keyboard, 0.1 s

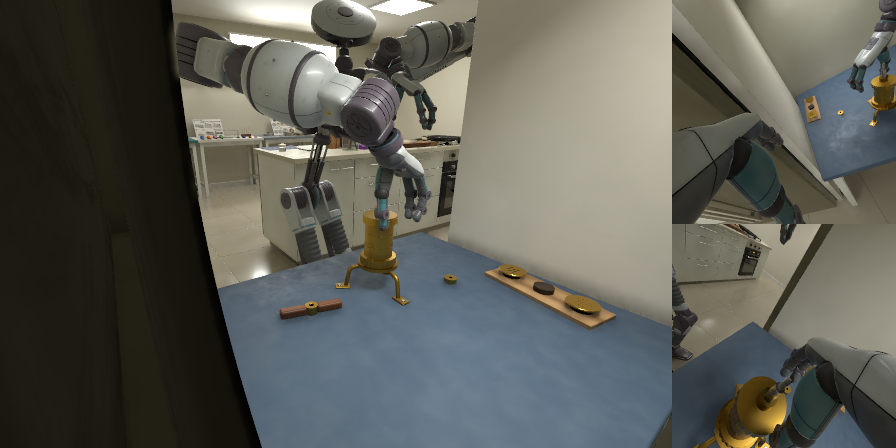R 139 220 689, 1 100 0, 79 -1 62, 81, tips 15 8 153, 34 109 155, 9 108 154. L 242 38 1153, 0 100 0, -72 0 69, 119, tips 21 13 152, 30 -130 154, 6 -130 154. Base. Camera 398, 0 33 95, 100 -1 0

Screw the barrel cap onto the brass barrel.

R> a7 w5 q1 z2 thumb 2 -1 0
